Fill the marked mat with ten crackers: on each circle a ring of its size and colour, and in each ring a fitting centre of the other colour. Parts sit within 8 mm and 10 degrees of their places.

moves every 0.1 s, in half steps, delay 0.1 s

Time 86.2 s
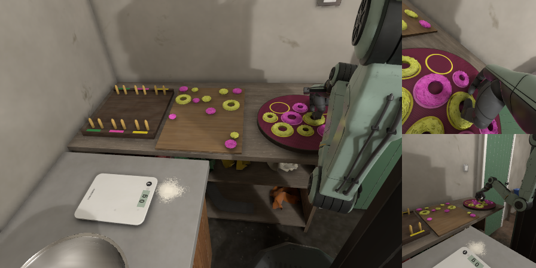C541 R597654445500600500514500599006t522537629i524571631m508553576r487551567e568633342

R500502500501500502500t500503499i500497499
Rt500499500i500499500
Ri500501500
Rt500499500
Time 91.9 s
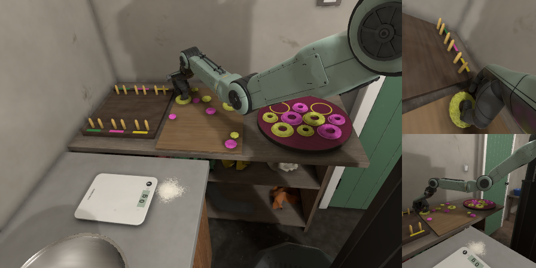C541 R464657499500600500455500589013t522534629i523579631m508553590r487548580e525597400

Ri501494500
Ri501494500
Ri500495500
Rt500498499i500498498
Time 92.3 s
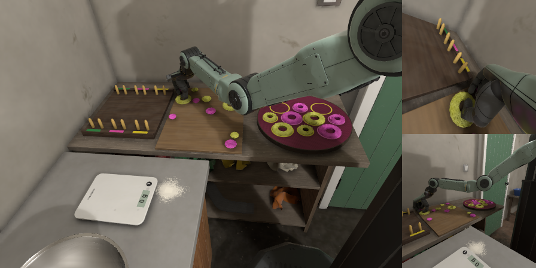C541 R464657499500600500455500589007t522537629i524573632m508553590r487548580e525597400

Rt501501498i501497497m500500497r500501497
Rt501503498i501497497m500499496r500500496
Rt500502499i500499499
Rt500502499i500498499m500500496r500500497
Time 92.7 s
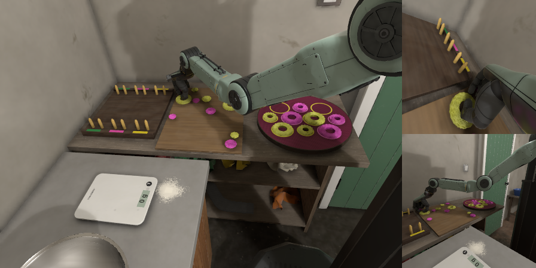C541 R464657499500600500455500589007t523537628i524572630m508552586r487549577e525597400

R500500500m500500496r500500497
Rr500501497
Rm500501497
R500494500
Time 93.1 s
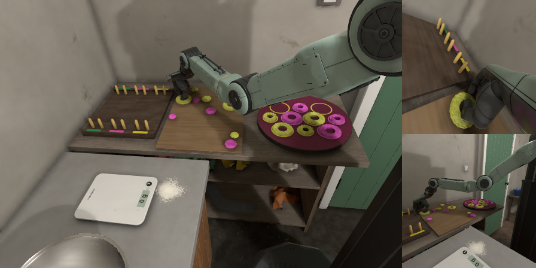C541 R464657499500600500455500589007t522537628i524573630m508552582r487549573e525597400

R500486500t500502499r500501498
R506474498500502500500t500503499i500497499m500500499
R514460495500504500500
R532454490500506500500i501496499m500500499
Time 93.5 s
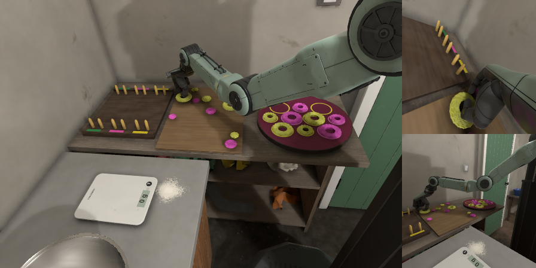C541 R465653499500600500456500590007t522537628i524572630m508553580r487550571e525597400

R558456481498508501500t500504499m500500498r500501498
R580468475497508500500t500505498i501495498m500500497
R594482473499510498500i501495498r500501497
R598494472499510498500t501506497i501494498m500501498
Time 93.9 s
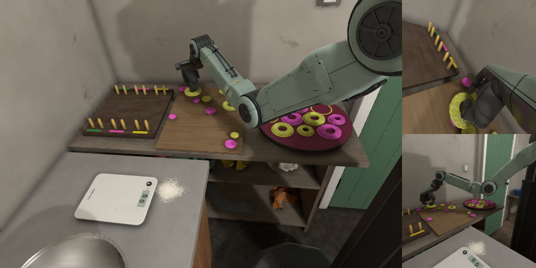C541 R481644494499600501462499593007t522537629i524572631m508553577r487551569e534608393

R600500471497510500500t501507497
R599500470497510500500
R599502470499510498500
R600502471499510498500
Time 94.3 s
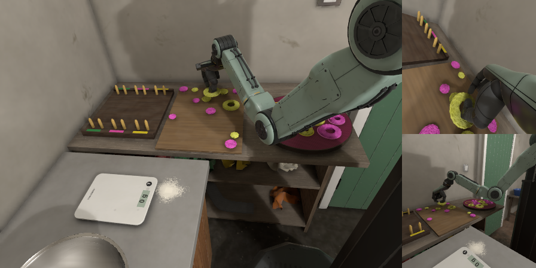C541 R500643488499600501469499595007t523537629i524572631m508554576r487551568e543615386

R600502471497510500500
R599502470497510500500
R601502470499510498500
R601502470499510498500
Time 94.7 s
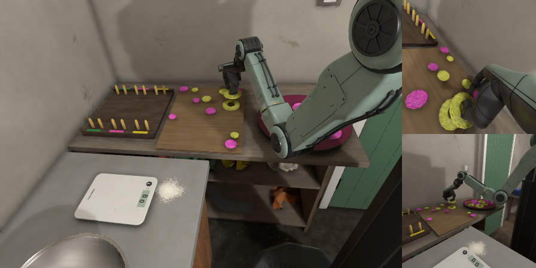C541 R522644482499600501476499597007t523537629i524572631m508554576r487551568e552622378

R599502470499510498500
R600502471499510498500
R600502471497510500500
R600504471497510500500
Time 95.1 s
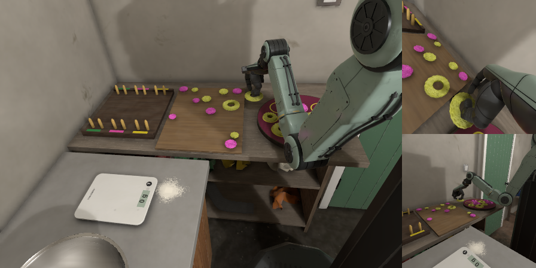C541 R544644475499600501484499599007t523537629i524572631m508554576r487551568e560626370

R597508471499510498500
R586516473499510498500
R562526481499508498500
R538532488
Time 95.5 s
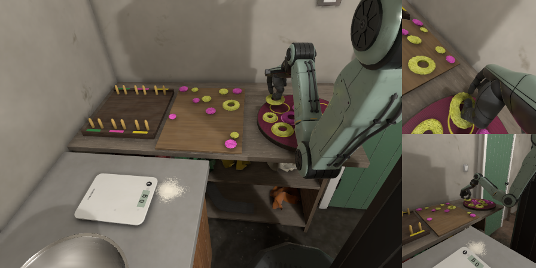C541 R564646469499600501491499600007t523537629i524572631m508554576r487551568e566628363

R517530496499502498500
R504524499t500505498i500495497m500500499
R498518501t500503499i500497498m500500501r500500501
R498512501m500499502r500499502
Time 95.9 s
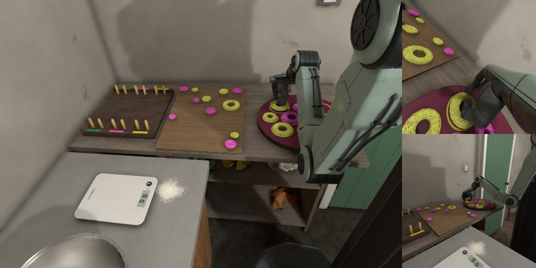C541 R568652468500600500492500600007t522537629i524572631m508554576r487551568e567629360

R500508500m500499503r500499503
Rm500499503
hold
hold
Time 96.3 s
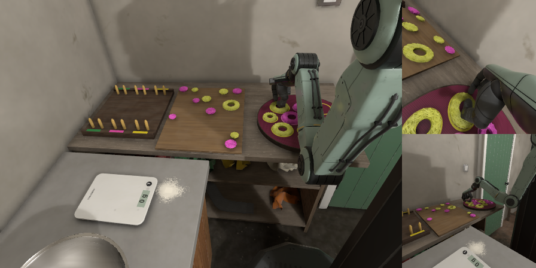C541 R567654468500600500492500600007t522537629i524572631m508553580r487550571e567630359

Rt500502499i500498499
Rt500501500i500499500m500500499
Rt500499500i500501500
hold
Rt500498500i500502500
Rt500496500i499506500m500500504r500499503
Ri499506500m500500507r500499506
Rt500498500m500500507r500499506
Rt500501500m500500506r500499505
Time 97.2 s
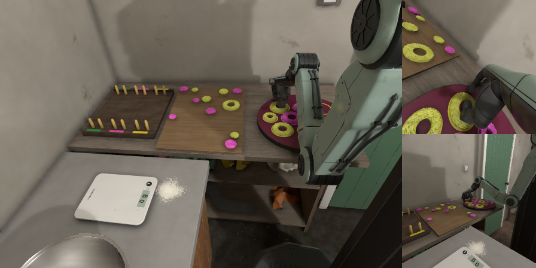C541 R567654468500600500492500600013t522533629i523577631m508553583r487549574e567630359

Rt500501500r500499503
R500496500m500500503
R500484500r500500501
R494472502r500500501
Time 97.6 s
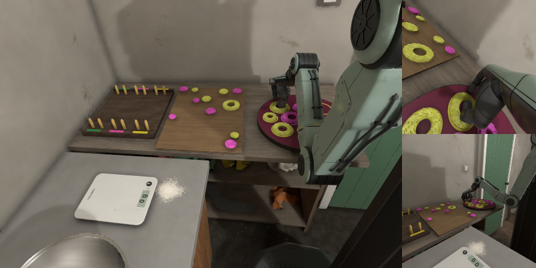C541 R567654468500600500492500600013t522534629i523579631m508553589r487548579e567630359

R479462505
R458464510
R432472518
R417482524
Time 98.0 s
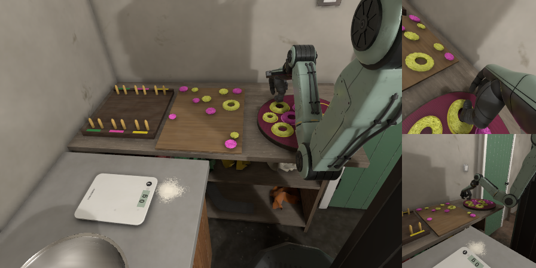C541 R563647469500600500492500600013t522534629i523579631m508553590r487548580e566628363

R410490525
R408496523
R410500525
R410506525
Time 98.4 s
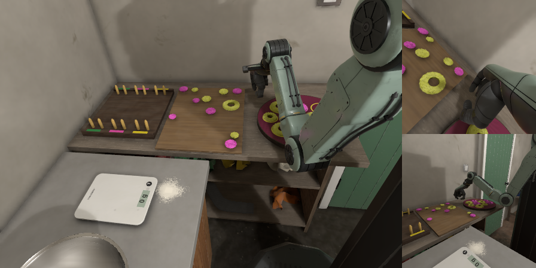C541 R543644475500600500493500600013t522534629i523579631m508553590r487548580e560626369

R411514523
R422522521
R443530516
R467532509
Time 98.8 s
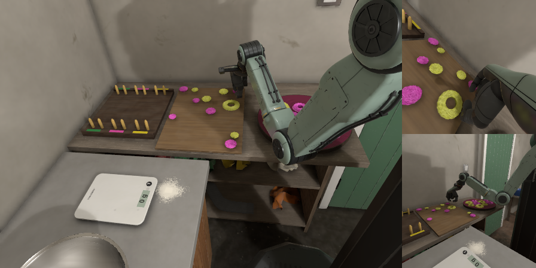C541 R524647480500600499492501600013t522534629i523579631m508553590r487548580e553623375

R487526502
R497514500
hold
R500502500
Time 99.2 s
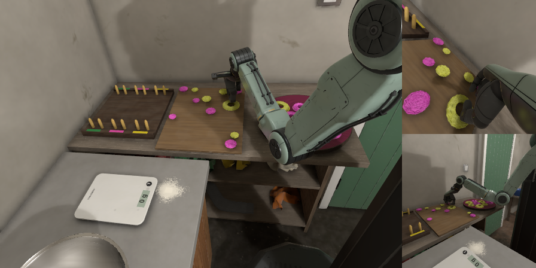C541 R519652481500600500492500600013t522534629i523579631m508553590r487548580e551623374

hold
hold
R502510499
R502518499
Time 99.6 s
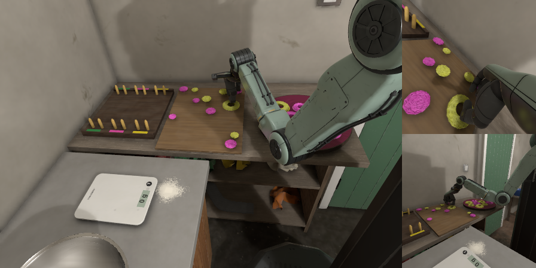C541 R519653481500600500492500600013t522534629i523579631m508553590r487548580e551623374

R502518499
R500514500
R500510500
hold
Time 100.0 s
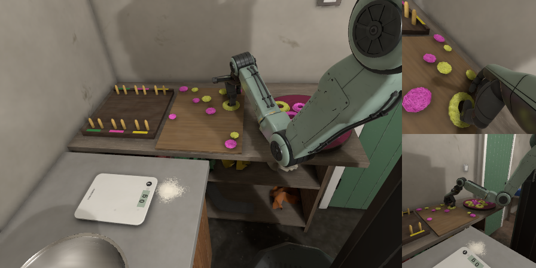C541 R519656481500600500492500600013t522534629i523579631m508553590r487548580e552624373

R500502500
hold
hold
hold
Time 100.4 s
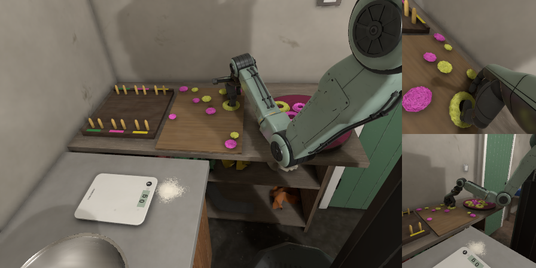C541 R519657481500600500492500600013t522534629i523579631m508553590r487548580e552624373

Rt500503500i501496500
Rt500505500i501494500
hold
Ri500494500
Ri501494500
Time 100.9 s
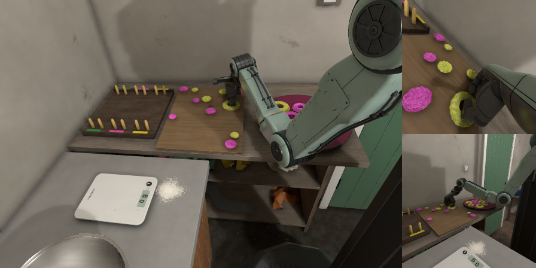C541 R519657481500600500492500600006t522538629i524574631m508553590r487548580e552624373

Rt500497499i500499499
Rt500500498i500498498m500500498r500500499
Rt501504497i501497497m500499496r500500496
Rt501506498i501495498
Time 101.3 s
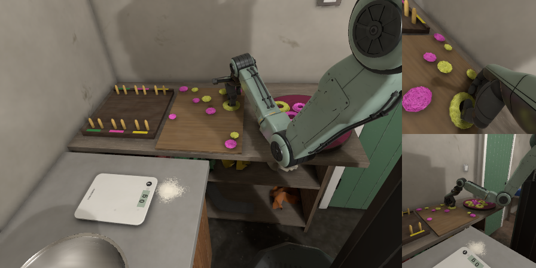C541 R519657481500600500492500600007t522536628i524571630m508553589r487548579e552624373

Ri501494498m500500496r500500496
Rt500505498m500500496r500500497
Rm500500496r500500497
Ri501494497m500500496r500500497
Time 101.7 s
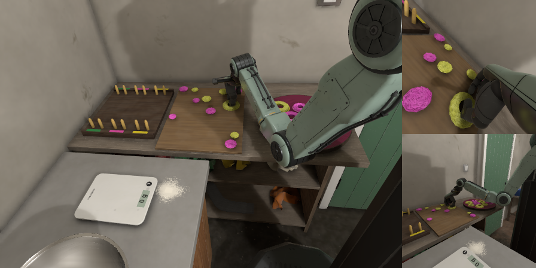C541 R519657481500600500492500600006t523537629i524571631m508552583r487548574e552624373

R499496498m500500496r500501497
R499486498
R504474499500502500500m500500497r500501497
R512460499
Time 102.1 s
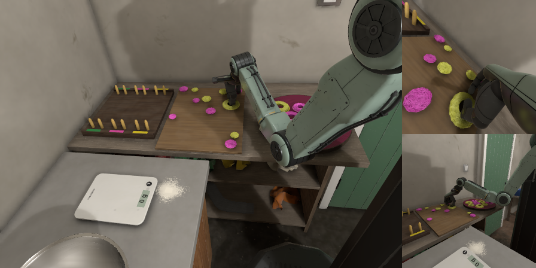C541 R519655481500600500493500600006t523537629i524571631m508552579r487549571e552624373

R531454493500502500500m500501498r500501498
R558456486500502500500r500502498
R581466482499504498500m500502499
R589478481499504498500m500501499
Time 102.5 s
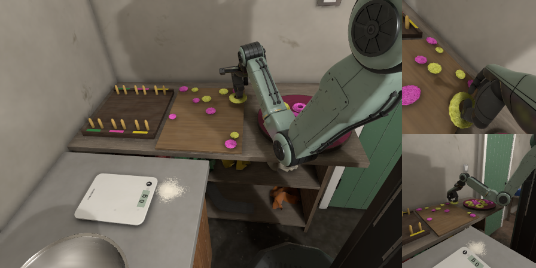C541 R529646479500600501494499600007t523537629i524571631m508553577r487551568e554624373

R595492479500504500500
R595500479498504501500
R595500479
R595500479499504498500
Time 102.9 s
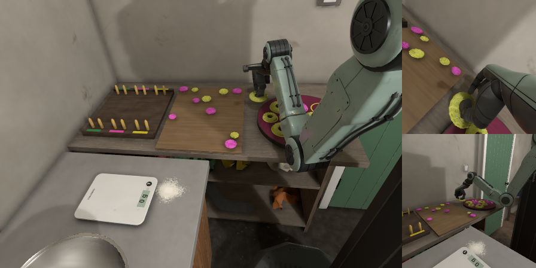C541 R550644474499600501497499600007t523537629i524571631m508554576r487551567e561627369

R595500479
R595500479499504498500
R595500479500504500500
R593502479500504500500
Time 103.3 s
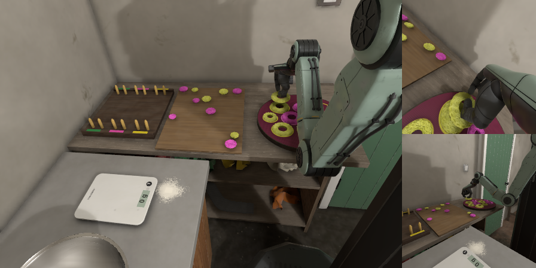C541 R571644470500600500500500600007t523537629i524571631m508554576r487551567e567628365

R595502479499504498500
R595500479499504498500
R594502480499504498500
R594508480499504498500
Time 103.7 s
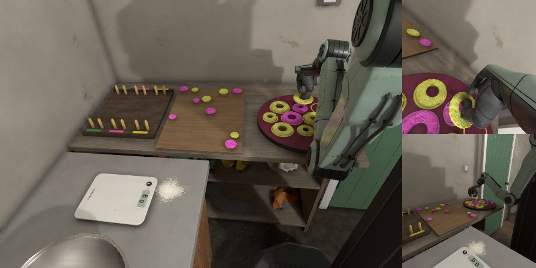C541 R593644465499600500503500600007t523537629i524571631m508554576r487551567e573628363

R581518482500504500500
R558526486500504500500
R533530491
R512528496
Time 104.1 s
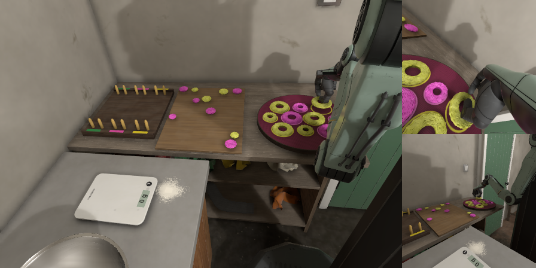C541 R608649461499600500505500600007t523537629i524571631m508554576r487551567e578628361

R500524500
R498518501
R500510500
R500506500
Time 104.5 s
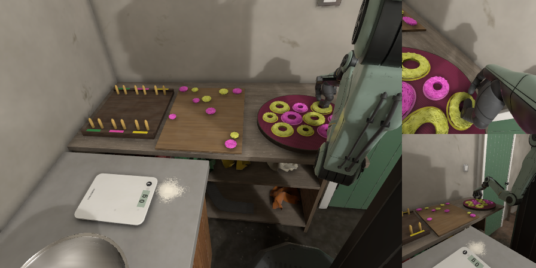C541 R609653461499600500505500600007t523537629i524571631m508554576r487551567e578629359

R500504500
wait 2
Rt499504498i501495497
Rt500501499i500498499
Rt500499500i500501500
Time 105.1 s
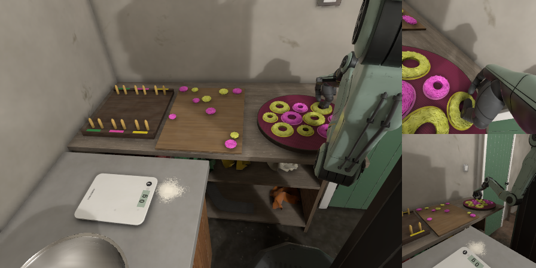C541 R609654461500600500506500600007t523537629i524571631m508554576r487551567e577629359

hold
Rt500498500i500502500
Rt500497500i499505500m500499505r500498504
Rt500496500i499507500m500498508r500497507
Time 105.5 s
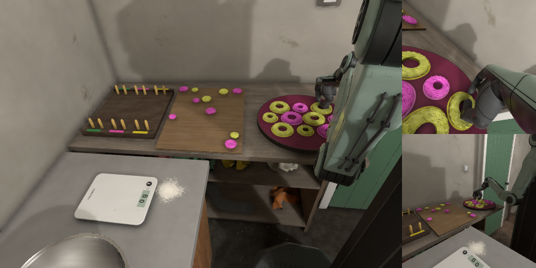C541 R609654461500600500506500600009t523535629i524573631m508554576r487551567e577629359

Rt499498500m500498509r500497508
Rt499500500m499500507r500499507
Rt500501500m499501506r500500505
R500498500r500500504
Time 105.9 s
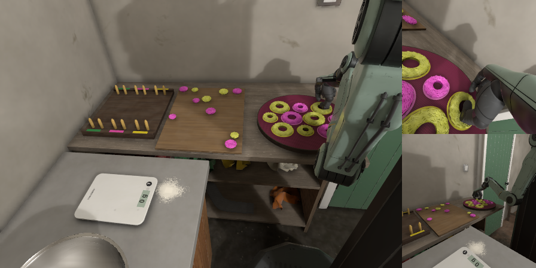C541 R609654461500600500506500600014t522533629i523579631m508552586r487548577e577629359

R500490500r500500502
R500478500
R500468500
R500462500
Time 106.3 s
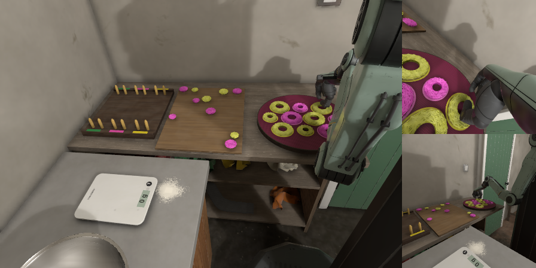C541 R609651461500600500506500600014t522533629i523580631m508553589r487548579e578629360

R500476500
R500492500
hold
hold
R492494503t500498500i500501499
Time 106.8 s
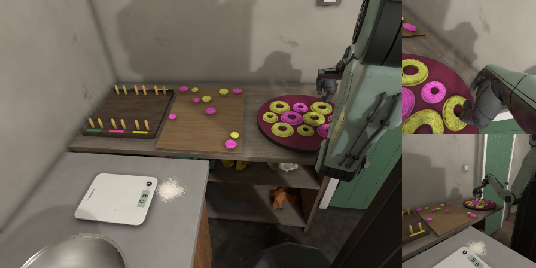C541 R609647461500600500506500600014t522533629i523580631m508553589r487548579e579628362

R480488509t500495500i500505499
R461488518t500492501i499508500
R441492527t500491502i499509500
R422494538t499494500
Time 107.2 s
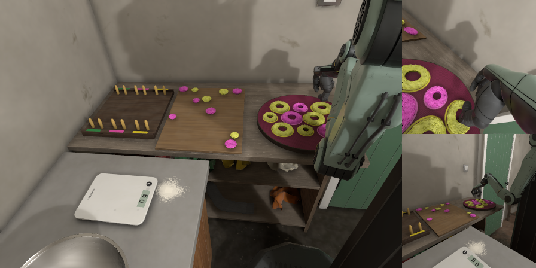C541 R604645464500600500506500600021t522528629i523584630m507553589r487548579e578628363

R409496545
R405498545
R403500544
R402500545
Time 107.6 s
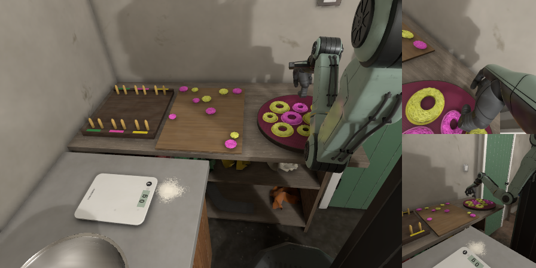C541 R585644473500600500506500600030t522523629i522590630m507553589r487548579e572626368

R402498545
R403498546
R405500545
R405500545
